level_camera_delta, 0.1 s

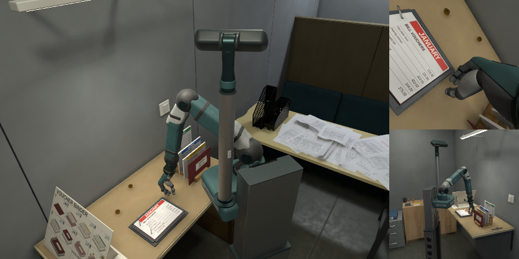R -174 1123 1105, 38 91 -16, -84 41 35, 18, tips 15 30 125, 21 64 125, 4 64 125. Base. Camera 1188, -2 54 84, 100 4 0

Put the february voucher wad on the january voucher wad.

R501500502502498505499t500500500i500500500m500500501 B500500500
